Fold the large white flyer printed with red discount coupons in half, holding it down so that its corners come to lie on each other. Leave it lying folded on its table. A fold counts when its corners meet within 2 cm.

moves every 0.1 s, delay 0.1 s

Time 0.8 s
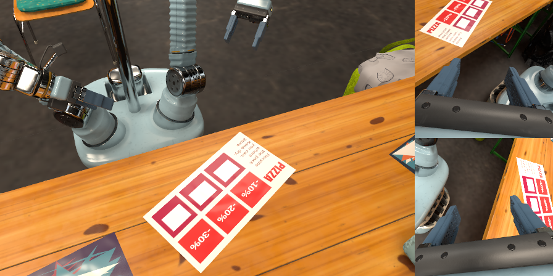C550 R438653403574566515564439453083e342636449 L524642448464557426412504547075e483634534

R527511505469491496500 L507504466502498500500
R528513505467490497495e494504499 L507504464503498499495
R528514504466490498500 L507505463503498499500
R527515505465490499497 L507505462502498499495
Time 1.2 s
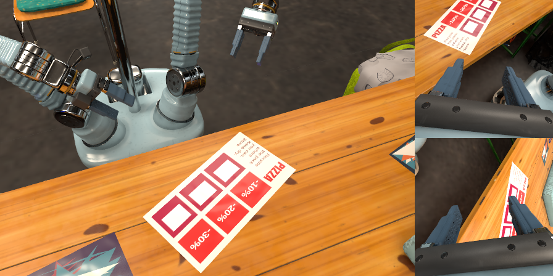C550 R450658405576565496565424495078e340638449 L527644433466560428410503545065e489631526

R527517505464490502500 L508506461502498499500
R526518504463490504500 L508506460503498499495
R525518504462490506500 L508506460503498499500
R524518504462490508495 L507507460503498499495
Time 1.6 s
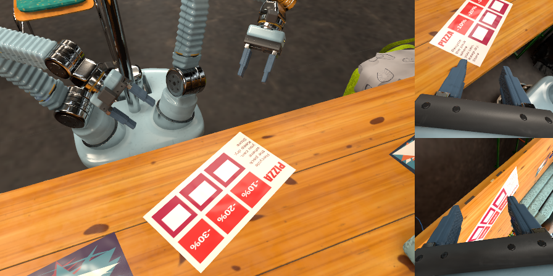C550 R461666406574561473566438543075e343636451 L530648416468564430410502543055e497628515

R522519503462490510500 L508508462502497499500
R520519502462491512500 L508509462502497499500
R517518502464492514500 L508509464502498499500
R515516501465493516500 L507510466503498499500
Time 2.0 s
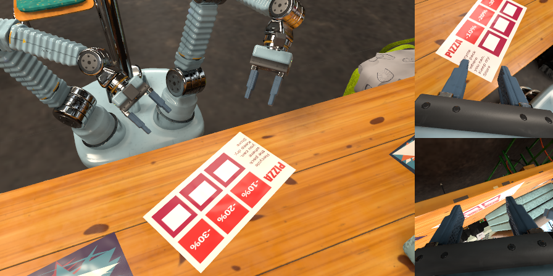C550 R470674407569554452565482574070e352631453 L534652400471567432408501540050e505628504

R512515500465494518500 L507511468503498499500
R510514499466495518500 L507512471502497499500
R508510498468496519500 L506512474502498499500
R506508497469497520500 L505513476502498499500
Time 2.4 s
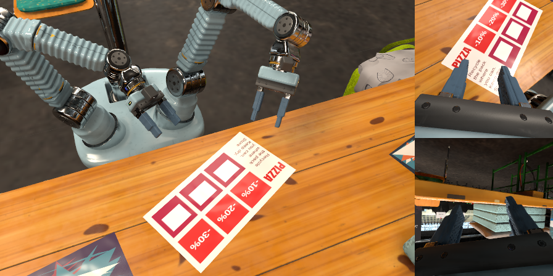C550 R474681406560543433556536574070e364627449 L537658388473570434407500538050e512630495

R504506495471498522500 L506514479502498499500
R502504494473499522500 L505514482503498499500
R500502493475500522500 L504514485502498499500
R497501493477501521500e526498496 L503514488502498499500
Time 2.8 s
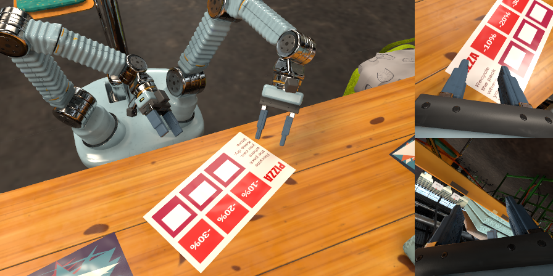C550 R476683404550532419536577553070e377626444 L539664379476573436406500535050e517632487

R495499493479502521500 L504514491502498499500
R494497492481502520500 L503514493502498499500
R493496491483503519500 L502515495502499499500
R491495491485503518500 L502513497502499499500
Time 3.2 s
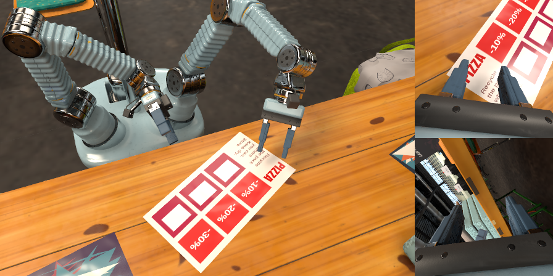C550 R474683400540521411510596528070e385625443 L541671376478575438406500533050e519633484

R492495492489503514500 L502511498
R494496493492502510500 L500510499
R497498495495501506500 L500509500
R498500496 L500507500500499500500
